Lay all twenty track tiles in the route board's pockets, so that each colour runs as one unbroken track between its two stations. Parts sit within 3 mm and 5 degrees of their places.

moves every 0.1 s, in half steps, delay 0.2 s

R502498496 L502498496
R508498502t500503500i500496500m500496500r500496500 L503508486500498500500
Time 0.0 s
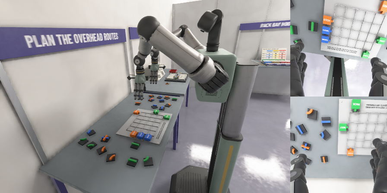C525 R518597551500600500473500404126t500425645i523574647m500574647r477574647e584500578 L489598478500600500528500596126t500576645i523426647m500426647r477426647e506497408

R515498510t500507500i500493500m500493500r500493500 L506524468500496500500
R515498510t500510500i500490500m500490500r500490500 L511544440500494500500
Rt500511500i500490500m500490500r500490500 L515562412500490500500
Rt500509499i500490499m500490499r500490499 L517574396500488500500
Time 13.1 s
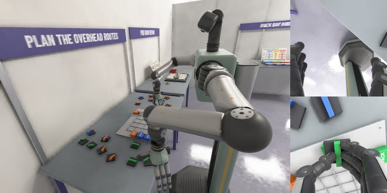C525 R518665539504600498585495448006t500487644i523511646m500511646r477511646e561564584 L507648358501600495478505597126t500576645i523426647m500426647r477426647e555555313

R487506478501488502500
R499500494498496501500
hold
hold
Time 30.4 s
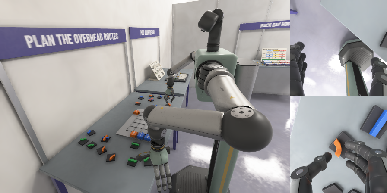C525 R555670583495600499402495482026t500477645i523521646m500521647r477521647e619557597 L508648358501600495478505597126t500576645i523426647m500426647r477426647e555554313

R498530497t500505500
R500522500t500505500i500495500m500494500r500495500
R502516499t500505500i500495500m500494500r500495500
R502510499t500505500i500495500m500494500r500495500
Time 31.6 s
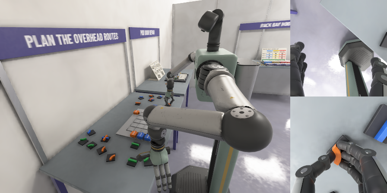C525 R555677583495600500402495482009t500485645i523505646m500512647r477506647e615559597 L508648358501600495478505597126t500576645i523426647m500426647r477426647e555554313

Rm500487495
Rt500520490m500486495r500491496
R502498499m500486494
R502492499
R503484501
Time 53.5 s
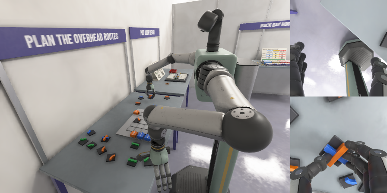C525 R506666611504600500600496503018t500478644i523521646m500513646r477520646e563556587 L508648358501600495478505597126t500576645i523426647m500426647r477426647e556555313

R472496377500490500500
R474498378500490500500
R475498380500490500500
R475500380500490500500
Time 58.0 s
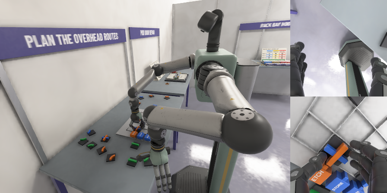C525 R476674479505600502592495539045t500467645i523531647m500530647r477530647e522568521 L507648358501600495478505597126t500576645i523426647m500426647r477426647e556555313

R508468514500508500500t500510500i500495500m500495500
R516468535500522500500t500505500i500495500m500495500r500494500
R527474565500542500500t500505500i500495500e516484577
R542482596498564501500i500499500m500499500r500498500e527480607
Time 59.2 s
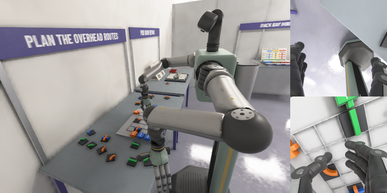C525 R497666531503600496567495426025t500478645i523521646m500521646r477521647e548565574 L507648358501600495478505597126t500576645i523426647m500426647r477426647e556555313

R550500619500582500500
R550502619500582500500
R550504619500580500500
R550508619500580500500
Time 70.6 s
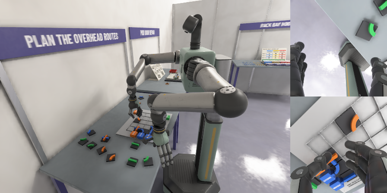C525 R472656496505600503583494556027t500477645i523521646m500521646r477521647e498552553 L511648387502600495463505593126t500576645i523426647m500426647r477426647e566555349

hold
hold
R502498525500496500500
R500498554500490500500
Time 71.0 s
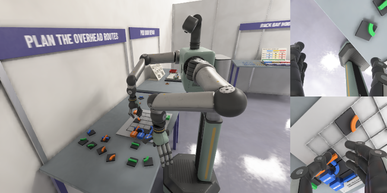C525 R472656495505600503582494556027t500477645i523521646m500521646r477521647e498552553 L512648386502600496463505593126t500576645i523426647m500426647r477426647e566555349

R499500589500484500500
R500498612498480501500
R501498625498478501500
R501498625500478500500
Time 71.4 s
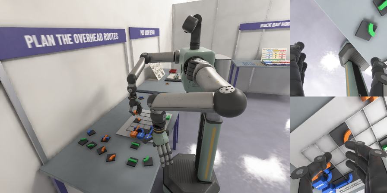C525 R471656512505600504576494565027t500477645i523521646m500521646r477521647e500549567 L511648386502600496463505593126t500576645i523426647m500426647r477426647e566555349

R498498624500476500500
R498498624500476500500
R501500625500478500500e534480575
R500498627500478500500
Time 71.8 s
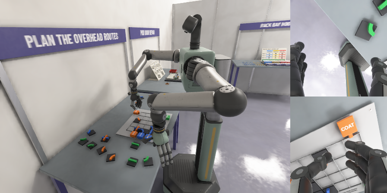C525 R471656539504600504563495577027t500477645i523521646m500521646r477521647e506545587 L512648386502600496463505593126t500576645i523426647m500426647r477426647e566555349

R500498627500476500500
R500500623500476500500e545502570
R499504621500478500500e546512566
R499510626500478500500e546524561
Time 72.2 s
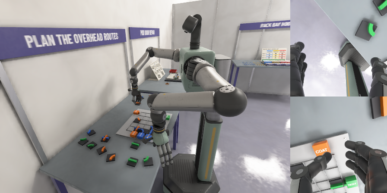C525 R470656566503600504549495587027t500477645i523521646m500521646r477521647e515542603 L512648387502600496463505593126t500576645i523426647m500426647r477426647e566555349

R499522626500476500500e542526552
R500536618500478500500e536538541
R501544592501482502500e524538527
R502544558501488502500
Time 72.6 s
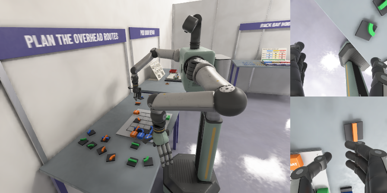C525 R469661593502600504534495594027t500477645i523521646m500521646r477521647e525548615 L512648387502600495463505593126t500576645i523426647m500426647r477426647e566555349

R500528528
R501510508
hold
hold
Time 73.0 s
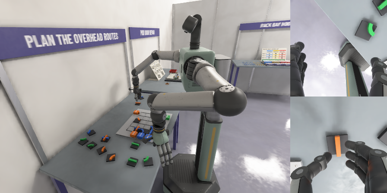C525 R469668601501600504529496596027t500477645i523521646m500521646r477521647e526552617 L512648387502600495463505593126t500576645i523426647m500426647r477426647e566555349

hold
hold
R501522502t500504500i500497500m500497500r500496500
R500542504t500505500i500495500m500495500r500494500
R501542502t500505500
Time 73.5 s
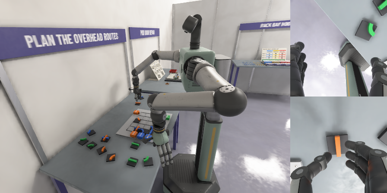C525 R469668601501600505529495596026t500477645i523521646m500521646r477521647e526553616 L512648387502600495463505593126t500576645i523426647m500426647r477426647e566555349

R500528500t500505500i500495500m500495500r500494500
R503516501500500500500t500505500i500495500m500495500r500494500
R503510501t500505500i500495500m500495500r500494500
Rt500505500i500495500m500495500r500494500
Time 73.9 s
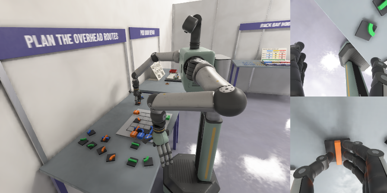C525 R468677601501600505529495596015t500483645i523515646m500516647r477514647e524558614 L511648387502600495463505593126t500576645i523426647m500426647r477426647e566555349

R503502501t500503500i500498500m500495500r500499499
Rt500501500i500499500m500499500r500497499
Rt500509496i500495498m500496498r500493497
Rt500518492i500491496m500492496r500488496
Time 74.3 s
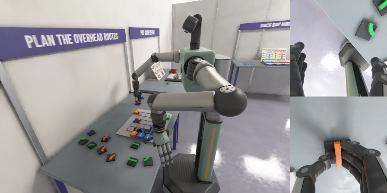C525 R468677601501600504529495596009t500485645i523513647m500512647r477512647e524558614 L512648386502600496463505593126t500576645i523426647m500426647r477426647e566555349

Rt500523488i500487495m500488495r500486494
R503500501i500488495
R503494501i500488495r500486494
R503484501
R503466501
R503452497
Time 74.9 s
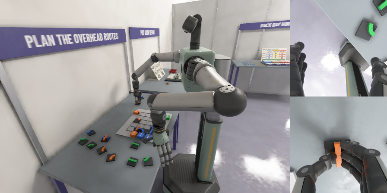C525 R468677601501600505529495596006t500487644i523511646m500511646r477511647e524557614 L512648387502600495463505593126t500576645i523426647m500426647r477426647e566555349

R507450480
R514460454500502500500
R520472421500504500500
R526482394500504500500
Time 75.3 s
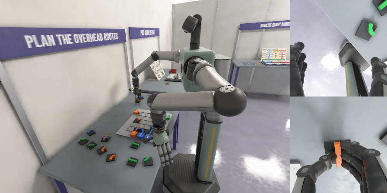C525 R469667598501600505529495596006t500487644i523511646m500511646r477511647e526552616 L512648387502600495463505593126t500576645i523426647m500426647r477426647e566555349

R529490385500504500500
R530496382499506498500
R529500385499506498500e455506451
R531502384500504500500
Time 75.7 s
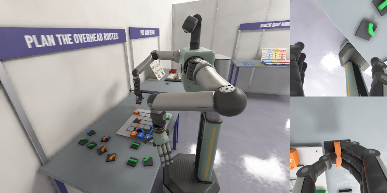C525 R475664576501600505532495595006t500487644i523511646m500511646r477511647e521552611 L512648387502600495463505593126t500576645i523426647m500426647r477426647e566555349

R531504384500504500500
R531508388500506500500
R524510415
R515510446
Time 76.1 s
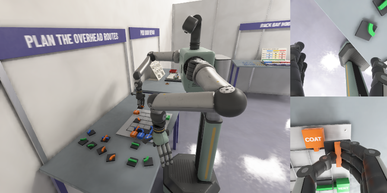C525 R481665550502600505536495593006t500487644i523511646m500511646r477511647e511555599 L512648386502600496463505593126t500576645i523426647m500426647r477426647e566556349

R507506475
hold
hold
R503498501498500501500
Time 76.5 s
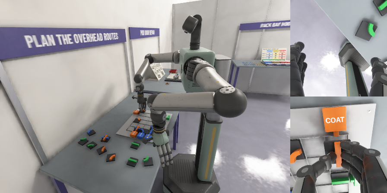C525 R483667540502600505537494593006t500487644i523511646m500511646r477511647e509557594 L512648386502600496463505593126t500576645i523426647m500426647r477426647e566556349

R503498501
hold
R501502502
R501516502
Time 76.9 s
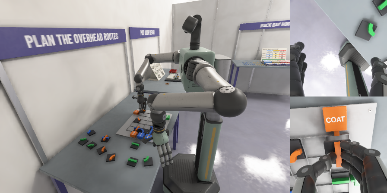C525 R484667540502600505537495593006t500487644i523511646m500511646r477511647e509557594 L512648386502600496463505593126t500576645i523426647m500426647r477426647e566556349

R501530502
R501528504
R501520504
R503516501
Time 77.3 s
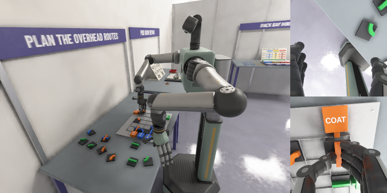C525 R483672540502600504537495593006t500487644i523511646m500511646r477511647e509560593 L512648386502600496463505593126t500576645i523426647m500426647r477426647e566556349

R503512501
R501506502
hold
hold
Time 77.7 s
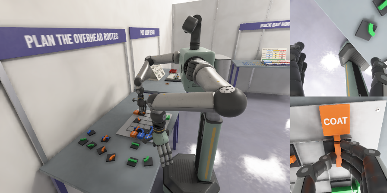C525 R483675540502600504537495593006t500487644i523512646m500511646r477511647e508562592 L512648386502600496463505593126t500576645i523426647m500426647r477426647e566555349

Rt500511496i500494498m500494498r500493498
R503498501t500499500i500499500m500499500r500499500
Ri500501500m500501500r500501500
hold
Rt500500499i500501500m500501500r500501500
Rt500499500i500501500m500501500r500501500
Rt500495500i500505500m500505500r500505500
Rt500491500i500508500m500508500r500510499
Rt500490500r500508499
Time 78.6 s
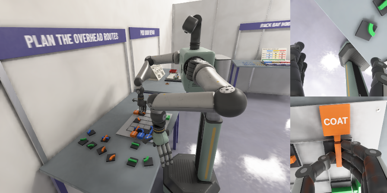C525 R483674540502600504537495593011t500485645i523514647m500514647r477513647e508562592 L512648386502600496463505593126t500576645i523426647m500426647r477426647e566556349

Rt500490500i500504500m500504500
R501494502r500501500
R501480502t500495500
R503468507t500501500
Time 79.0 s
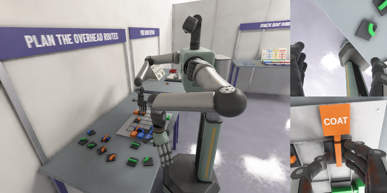C525 R483674540502600504537495593027t500475644i523521647m500521647r477521646e508562593 L512648386502600496463505593126t500576645i523426647m500426647r477426647e566556349

R508466525t500504500
R516472550500502500500
R521480584500504500500
R526488606499504498500e551478574
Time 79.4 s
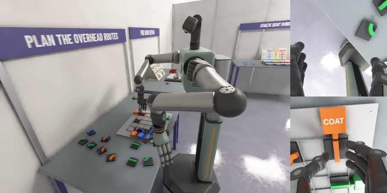C525 R484668543501600505537495593028t500475645i523521647m500521647r477521647e511557598 L512648386502600496463505593126t500576645i523426647m500426647r477426647e566556349

R529494615499504498500
R528498612500504500500
R528500612500504500500
R529498614500504500500
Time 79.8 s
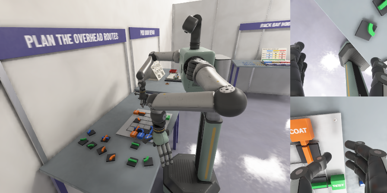C525 R489666566502600504540495591026t500477644i523521647m500521647r477521647e524554615 L512648387502600495463505593126t500576645i523426647m500426647r477426647e566555349

R529498614500504500500
R529500614500504500500
R528500612500504500500e576506543
R528498612500506500500
